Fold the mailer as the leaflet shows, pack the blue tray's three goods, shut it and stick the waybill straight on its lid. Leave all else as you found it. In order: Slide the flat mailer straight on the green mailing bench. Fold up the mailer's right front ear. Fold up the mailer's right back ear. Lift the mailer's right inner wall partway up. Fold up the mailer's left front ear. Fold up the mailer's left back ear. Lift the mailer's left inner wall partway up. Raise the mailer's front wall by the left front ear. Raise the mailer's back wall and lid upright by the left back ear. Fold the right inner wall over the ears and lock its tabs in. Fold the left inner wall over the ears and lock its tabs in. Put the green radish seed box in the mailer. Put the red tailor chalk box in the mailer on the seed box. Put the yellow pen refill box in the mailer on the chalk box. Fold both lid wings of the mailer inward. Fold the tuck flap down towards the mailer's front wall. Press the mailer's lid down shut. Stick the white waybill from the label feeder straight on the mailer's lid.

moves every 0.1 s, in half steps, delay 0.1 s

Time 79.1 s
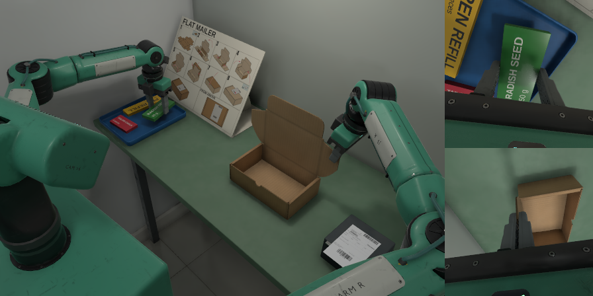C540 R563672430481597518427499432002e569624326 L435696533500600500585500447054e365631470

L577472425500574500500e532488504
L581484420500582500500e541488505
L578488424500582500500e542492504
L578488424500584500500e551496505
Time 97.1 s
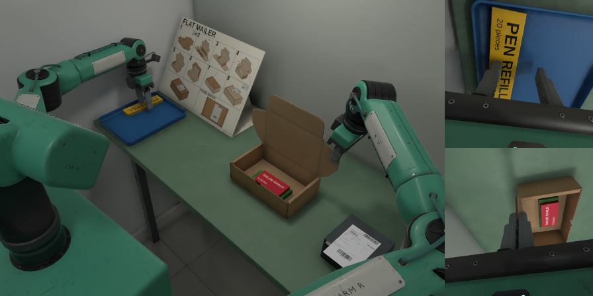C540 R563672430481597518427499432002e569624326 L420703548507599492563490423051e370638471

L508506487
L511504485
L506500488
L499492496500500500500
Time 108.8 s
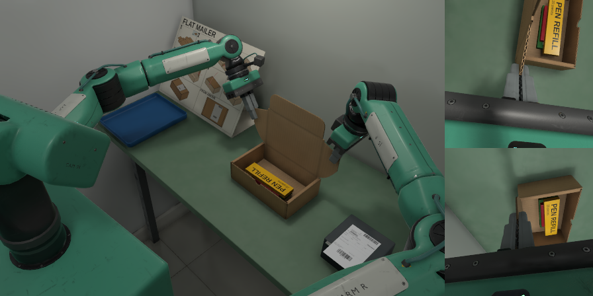C540 R563672429482597518425498434002e570624325 L517674484536583457425499434002e413638468

R487498489503534498500 L487498485502464499500
R481498487505546497500 L483498480503454498500
R478498486508552497500 L482498478503448498500e431492513
R477500489508554497500 L486500478502446496500e434482508
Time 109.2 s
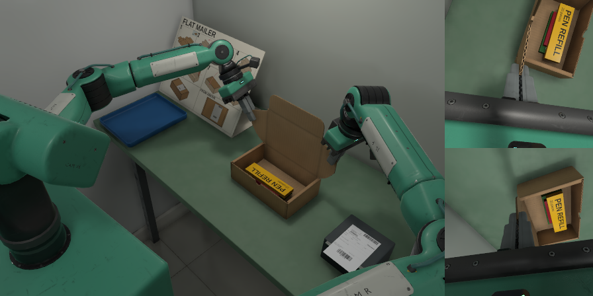C540 R561672428488597523412500453002e571623321 L515674482546583468441502419002e401638471

R479500491508554497500 L486502478502446496500
R478502494508554497500e497480492 L487502475502446496500
R478502494510554497500e497476495 L490504475501446494500
R479502495510552497500e497486502 L491504474501448494500
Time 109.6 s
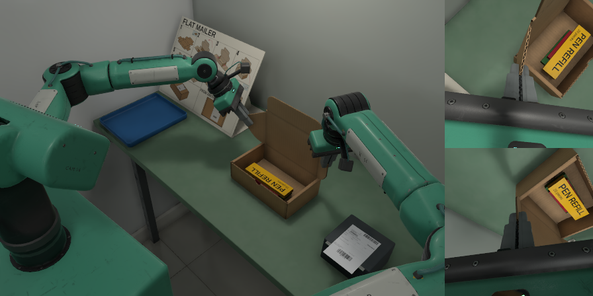C540 R556672426502595530401505491002e571619317 L512674477560580492478506403002e387634472

R479504495510554497500e496490508 L494506475499446496500
R479504498512554499500e492486516 L497506475498446494500
R480504500512554499500 L499506474497446492500
R481504501513552501500 L500506476497448492500
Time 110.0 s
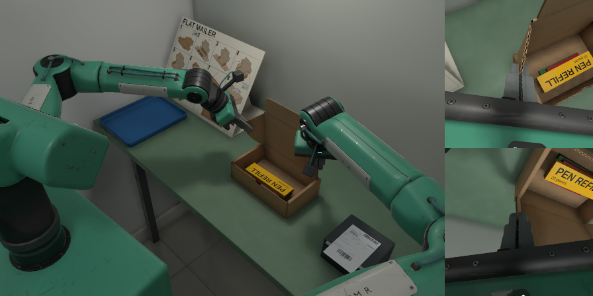C540 R552673425517593533405507531002e570614318 L511675472564575517518507402002e384629472

R484504502513552501500 L504508478496448491500
R484506502516552501500 L505508479495446489500
R482506503516554501500 L505508479495446486500
R481508501520550498500 L503512480497450482500
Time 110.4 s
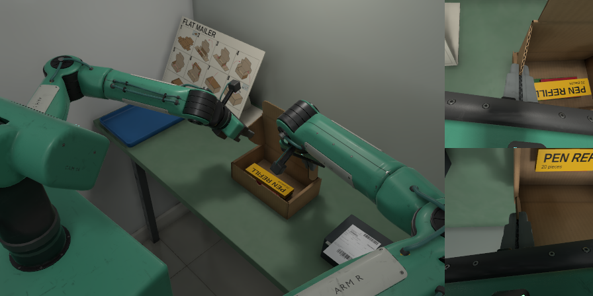C540 R548674426531589532424503565002e568612323 L512676467559569541554503416002e392630472

R482514498524544493500 L499516481504456478500
R482524488529528479500 L491524484513472471500
R480530480532510469500e497508512 L483532487523488464500e498554501
R484532477527498466500e498512511 L480534492528500467500
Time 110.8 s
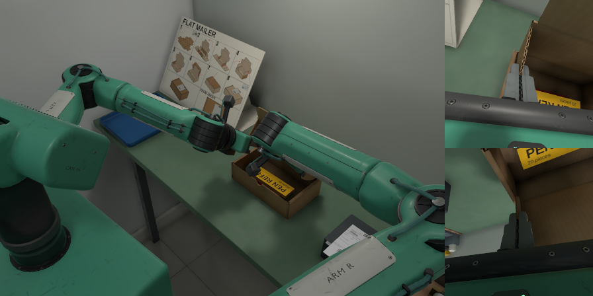C540 R543677426548580537446495584002e565612329 L512679462557555561575495434002e400637471

R488528479521496470500e498516514 L482528496526504474500
R495518486513498483500 L488518501514502485500
R500508493 L494508502
hold
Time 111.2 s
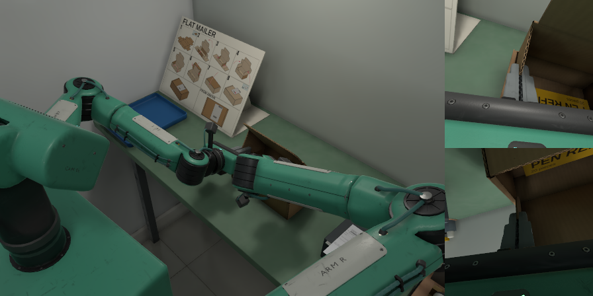C540 R540682423562560550442493581002e565614331 L510685460568530567572494430002e397646471

hold
R499498498500500500500
hold
hold
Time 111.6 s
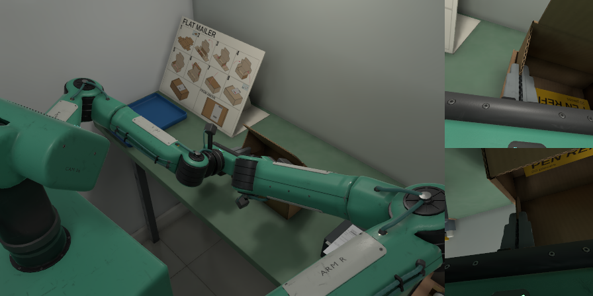C540 R540682424562560550441493581002e565614331 L510685460568530567572493431002e397647471

hold
R499498498500500500500
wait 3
R499498498500500500540
R499498498501500502540
R499498498501500502540
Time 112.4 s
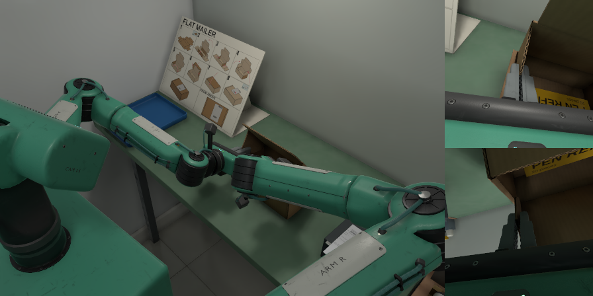C540 R540682424562560550441494581017e564614332 L509685460567530567572493431002e397647471

R499500498500500500533
hold
hold
hold
R493492490501502502500
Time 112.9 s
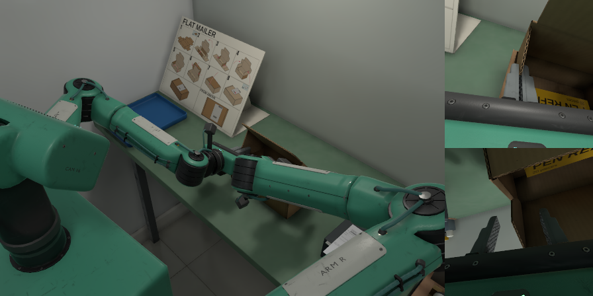C540 R540682424562560550441493581060e565614331 L509685460567531567572493431002e397647471

R485482479
R487468465493494505500
R499456451478486511500
R518448443463478517500
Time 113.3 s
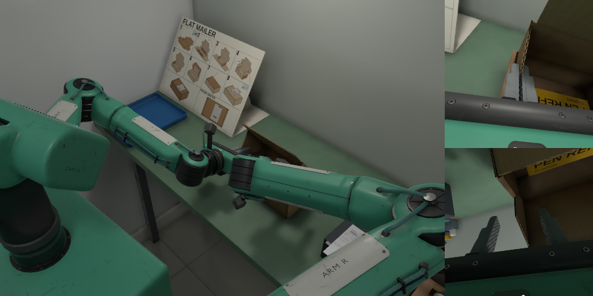C540 R538678420561562550441494580060e566612328 L509685460567530567572493431002e397647471

R537446442452470522500e517458400
R537444456450460523500e510466414
R525440480454450521500
R511438502456442517500
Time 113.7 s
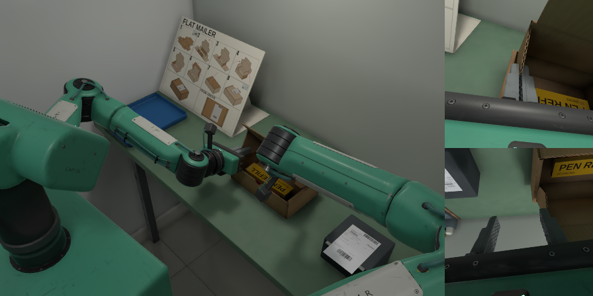C540 R545667408541584537424508565060e569604309 L509685460567531567572493431002e397647471

R503440518458438513500
R495442528461434511500
R492446530464434511500
R483454542467434509500
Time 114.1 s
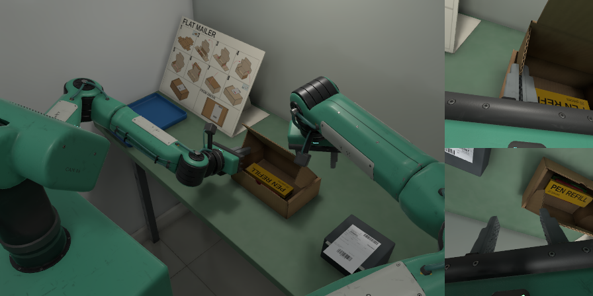C540 R546655411517596521403512522060e567601311 L509685460567531567572493431002e397647471

R470468558473436507500
R460486571481442504500
R453502578490446503500e457508597
R450510578494452502500
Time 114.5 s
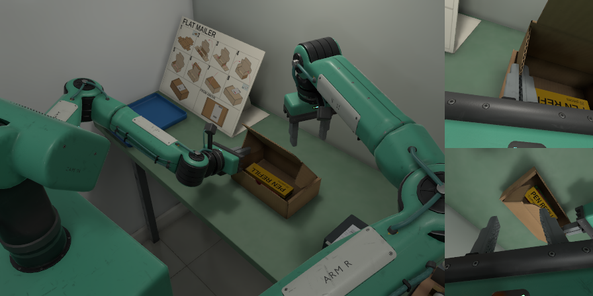C540 R540648423504600505404505474060e560600329 L509685460567531567572493431002e397647471

R448510579497454502500
R454516573497458502500
R460524561496464501500
R470534537498476501500
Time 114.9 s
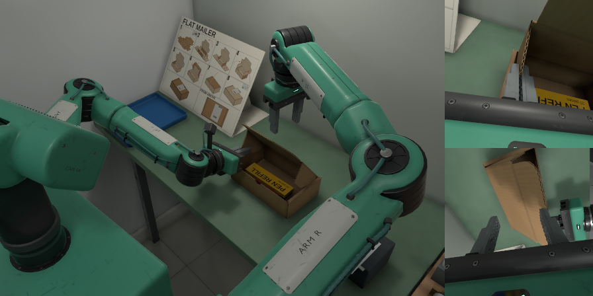C540 R530651440500600501418501442060e550604348 L509685460567530567572493431002e397647471

R483540510
R489542491
R484540482
R483542483
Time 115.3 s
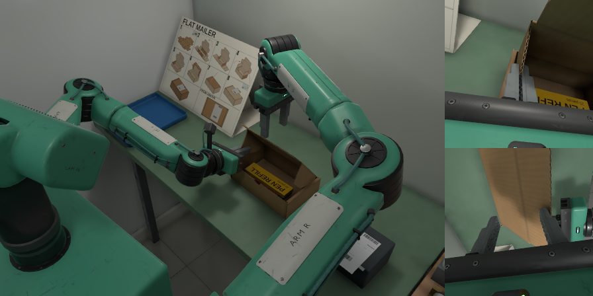C540 R525659444500600500425500434060e548608353 L509685460567530567572493431002e397647471

R489550488
R500552497
R512550506
R519544513
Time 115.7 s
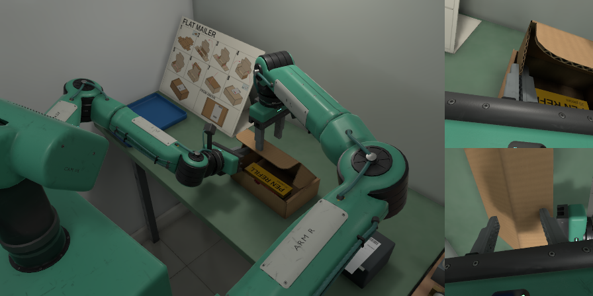C540 R522668442499600500425499434061e550612352 L509685461567530568572493431002e397647471

R524534517
R519522513
R512508506
R500494497500500500500
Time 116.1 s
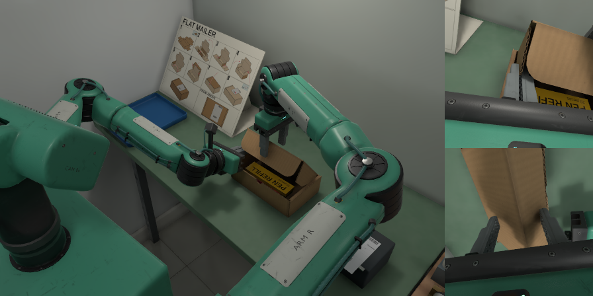C540 R526675445499600500425499434061e550617354 L509685461566530568573494432002e397647471

R489484488497500502500
R484478484495502503500
R484474484495502506500
R489480488496500505500
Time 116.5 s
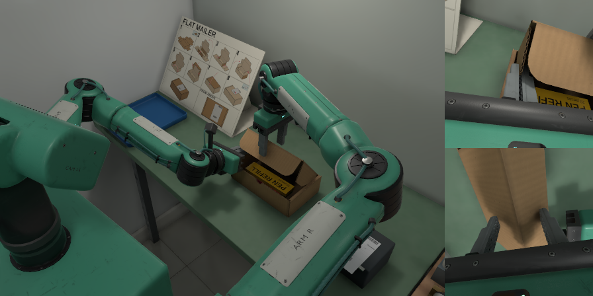C540 R524673443497600497425496434061e550616354 L509685461566530568573494432002e397647471

R495490493
hold
hold
hold
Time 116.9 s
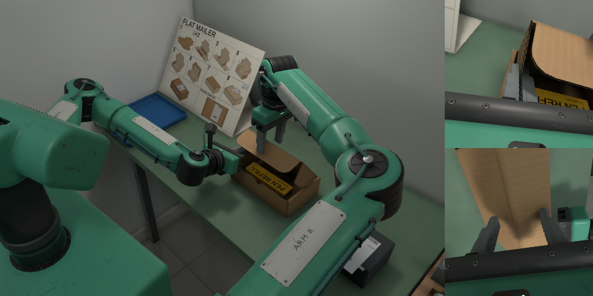C540 R523670442495600495425493434060e550615354 L509685461567531568573493432002e397647471

hold
hold
R498500497
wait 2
L499500498498500501540
L499500498497500500540
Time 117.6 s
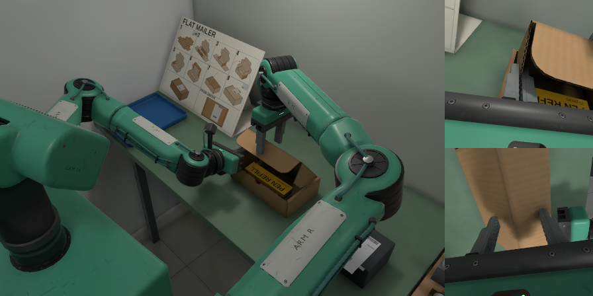C540 R522671442495600495425493434060e550615354 L509685461567531568573493432002e397647471

L500500497497500500540
L500498497500500500540
L500498497500500500524
hold
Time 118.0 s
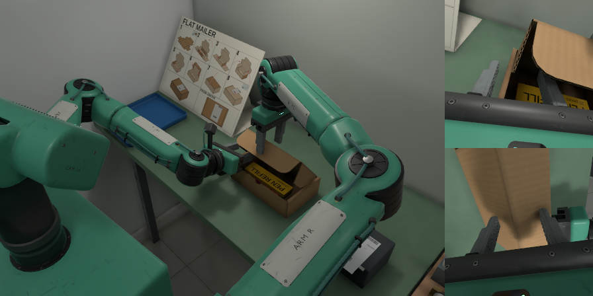C540 R522671442495600495425493434060e550615354 L509685461567531568573493432069e397647471

hold
L490494493501502502500
L476488480
L463480470504504502500e484486502
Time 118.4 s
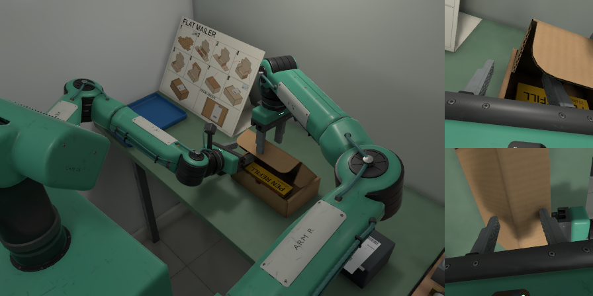C540 R522671442494600495425493434060e550615354 L509685460567531567572493431072e396647471

L456478463505504504500
L447480481503506518500
L440486509500506542500
Re498504504 L440488536499508560500e444422501
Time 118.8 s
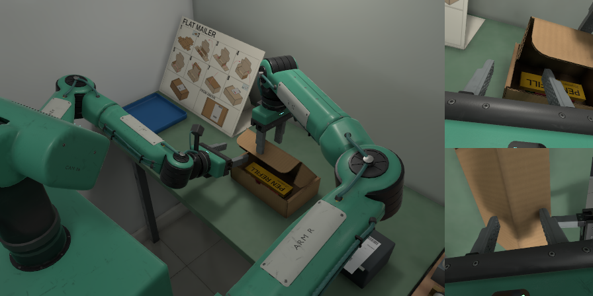C540 R522671442495600495425493434060e550615354 L499681455567534566570498429072e390643472

L448494552496512567500e450418496
L469498549491526566500e460430492
L494500536485540558500e474444491
L513504528480550551500
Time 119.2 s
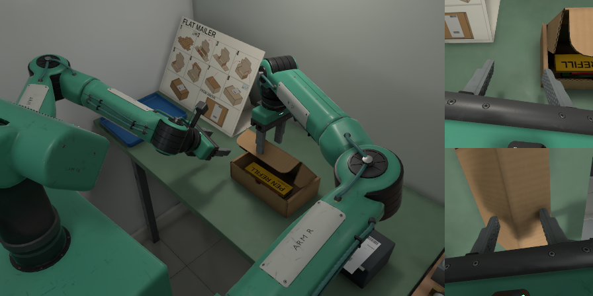C540 R522671442495600495425493434060e550615354 L489680464551563558556526422072e379627472

L524506520477556546500
L529506513476558542500
L531506512476560542500
L532510507477564536500
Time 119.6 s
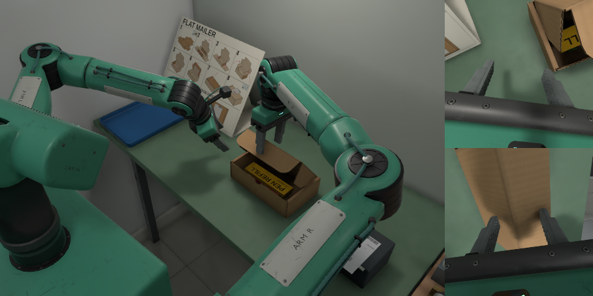C540 R522671442495600495425493434060e550615354 L493682470541587527512524404072e380620471

L536512499477568526500
L537514490478570511500
L540516481478570496500e546546502
L539520475479568488500e544548500
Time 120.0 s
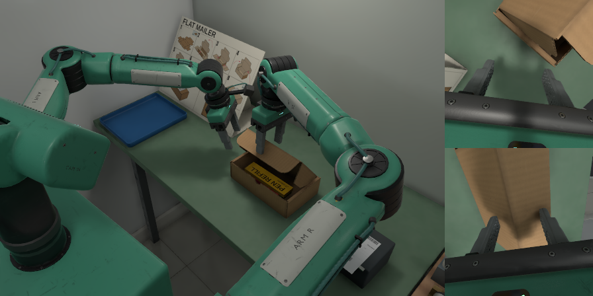C540 R522671442494600495425493434060e550615354 L500684471528596494462506408072e393624471

L536524474483560483500
L523528481488542487500
L510528490495518493500
L502526496
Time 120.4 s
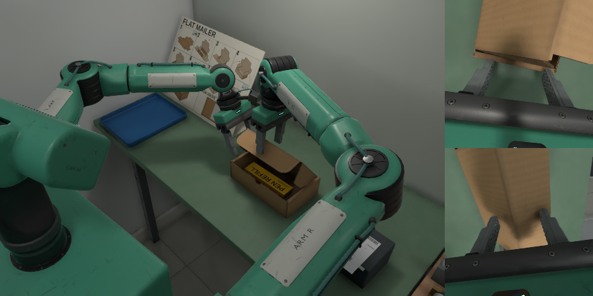C540 R522671442495600495425493434060e550615354 L508690467528591469427500432072e400634471

L499526498
L498524497
L498526497
hold
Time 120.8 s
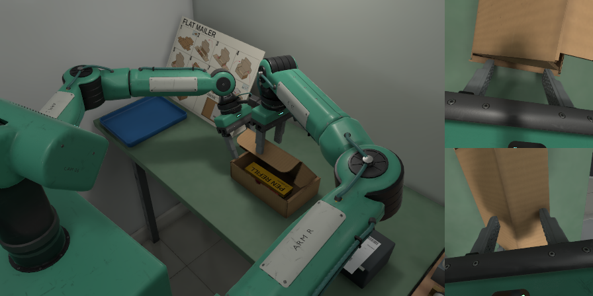C540 R522670442495600495425493434060e550615354 L508692467530590468426501433072e401637471

hold
hold
R496514501505500494500
R488528501511502487500e502496496
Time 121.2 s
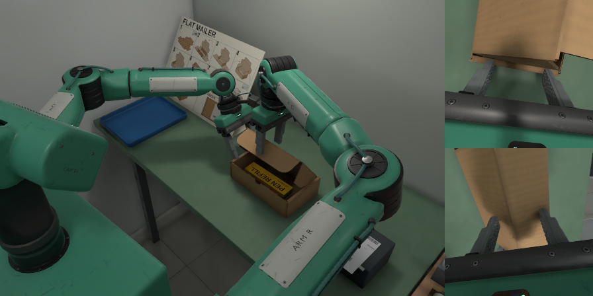C540 R522670442495600495425493434060e550615354 L508693467530590468426501433072e401637471

R491538501514502485500e504496495
R500540503512500486500
R508540504507500495500
R512540506500500503497
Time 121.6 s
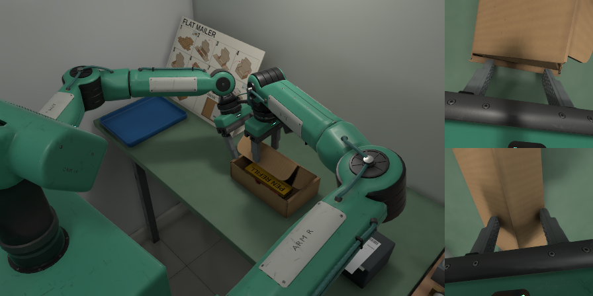C540 R520677442505600504425506434061e551614353 L508693467530590468426501433072e401637471

R509542506504500495509
R504542502513500483500
R499536496521500475500
R496526491523500474500
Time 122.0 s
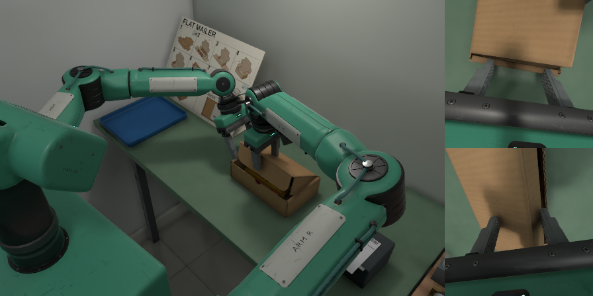C540 R521685443509599508425512435061e551617353 L508693467530590468426501433071e401637471

R490510485510500490500
R486494480493500510500
R483486476482500520500
R479484474479500522500
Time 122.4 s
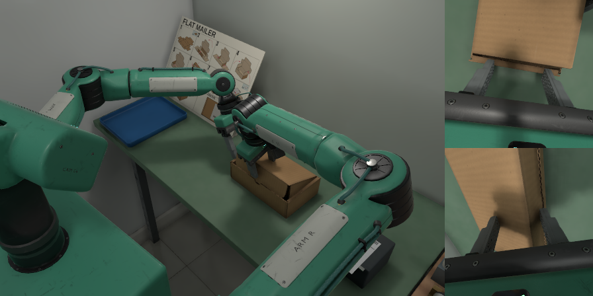C540 R519688441517597515427523436060e553615351 L508693467530590468426501433071e401637471

R480484475481500521500
R482486478484500519500
R488490487489500513500
hold
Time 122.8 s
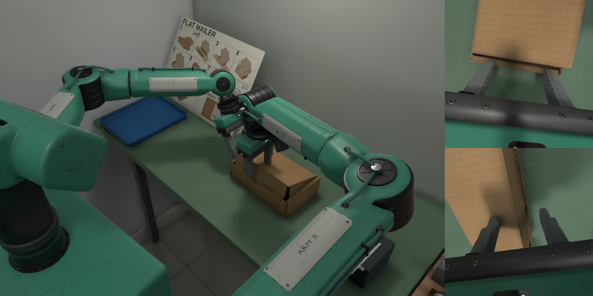C540 R515685436502600502425503434060e553617351 L508693467530590468426501433071e401637471

hold
hold
R499512496
R498522494
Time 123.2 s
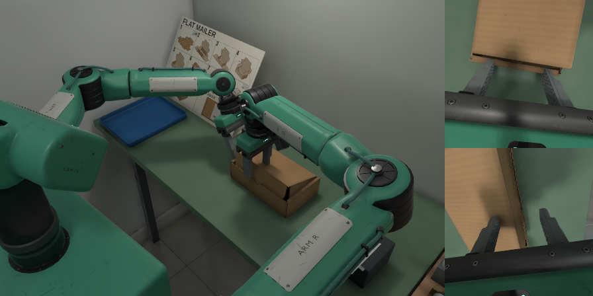C540 R514684435500600500425500434060e553617351 L508693467530590468426501433071e401637471

R497530492
R498532494
R499530496
R500526497
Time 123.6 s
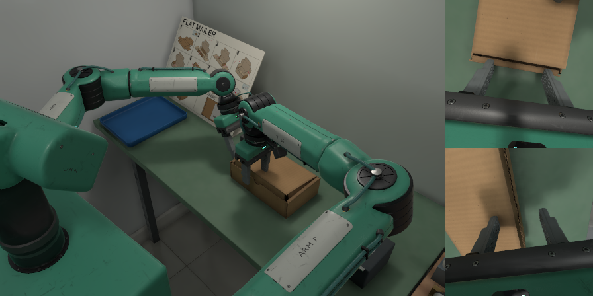C540 R513690434500600500425500434060e554620351 L508693467530590468426501433071e401637471

R502522499
R502522499
R502514499
hold
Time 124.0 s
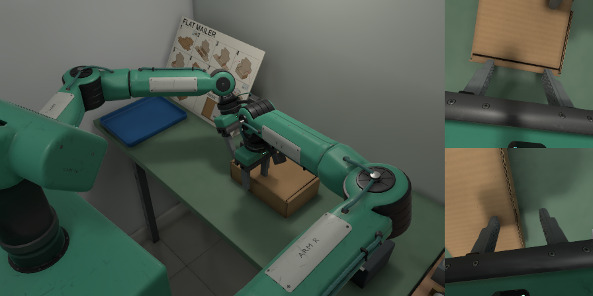C540 R513694434500600500425500434060e554622351 L508693467530590468426501433071e401637471

hold
R502484499498502501469 L494506502502500503464
R504464499 L491486501
R520448500502500503500e506476484 L492462479506500498500e488472504
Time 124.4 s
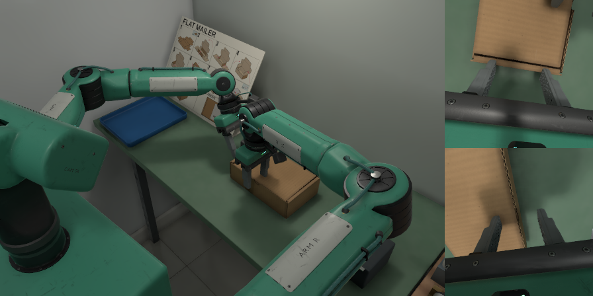C540 R514692434500600500424500435043e554622351 L508693467529590468426500433055e401637471

R542444500506500505500 L494442447510500490500
R566452499510500507500 L499448412516500484500
R586468503511500509500 L505464390518502480500
R595478506513500511500 L511472381518502480500
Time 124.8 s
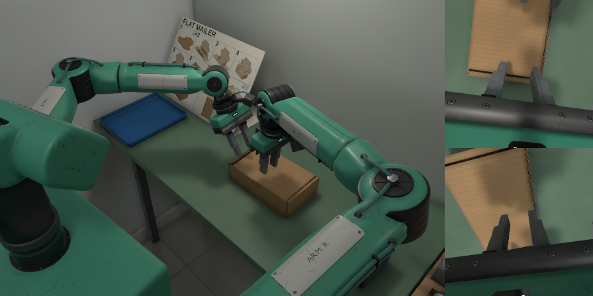C540 R524682435496600505424500434029e557618345 L507683454537590475426512434035e395631472

R588480506513500511500 L511472381516502478500e507466495
R568484503510500507500 L508472381515502477500e515468494
R547486501508500504500 L507470379515502477500e530470491
R523492501 L511474381516502478500
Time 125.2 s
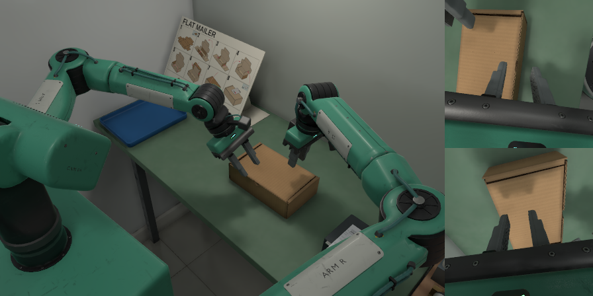C540 R541679436489599512424500435029e563621337 L510677429551585486429532438035e396624471

L517478382518502477500
L528484389517502476500
L539492393519502474500
L553502398519502472500
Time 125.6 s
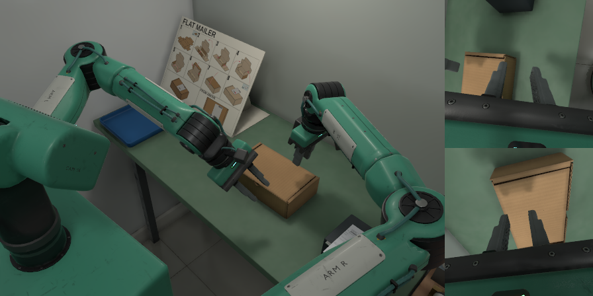C540 R543678437488598513424500435029e564621336 L516673405565576496435552445035e408619467

L561508407519502472500
L569514414519502472500
L571518417520502473500e611538442
L574518418520502473500e607538433
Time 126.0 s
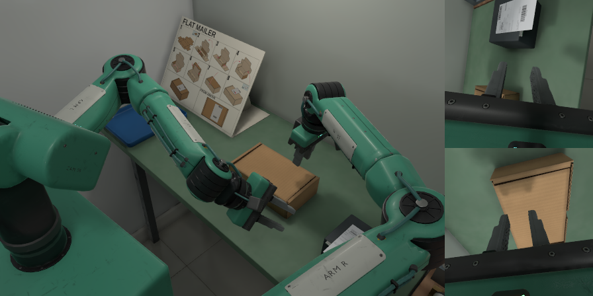C540 R543678437488598513424500435029e564621336 L530675385579561504447572455035e432624459

L573518420519502472500e600542426
L568526429519500474500e584548432
L556532445515500480500e564548442
L536536472508500487500e536540464
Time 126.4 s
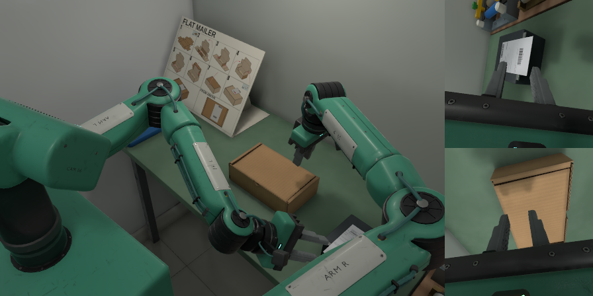C540 R543678436488598513424500435029e564621336 L545681368589544511461586467035e454632444

L515534497504500495500
L502522506
hold
hold
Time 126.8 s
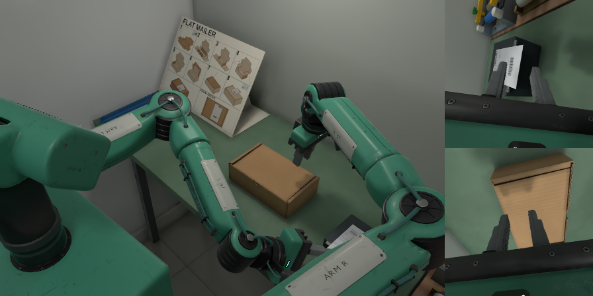C540 R543678437488598513424500435029e564621336 L549687367591541512464588469035e459639439

L498498501
hold
hold
R497498502 L497498502
hold
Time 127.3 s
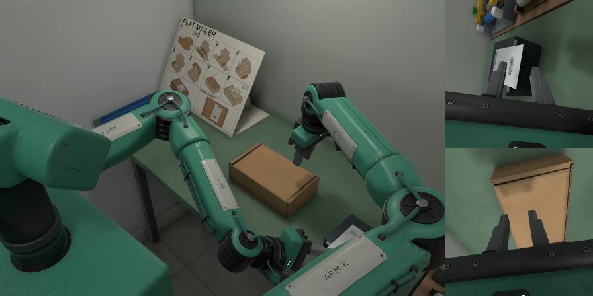C540 R544678437488598513424500435029e564621336 L549687367590541512464588469035e459639439

R496498501
hold
hold
hold
L508498504
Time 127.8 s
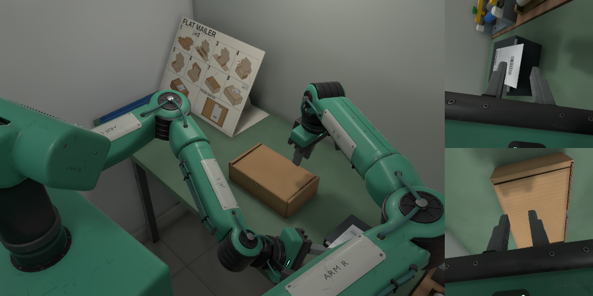C540 R543678437488598513424500435029e564621337 L549687367590541512464588470035e459639439

L517498510500502500500
L519498513
L518498514
L516498516
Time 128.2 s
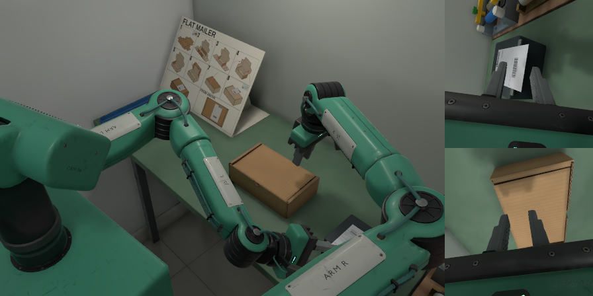C540 R543678437488598513424500435029e564621337 L553687370590541511464588470035e458639439

L514498512
L507498507
hold
hold
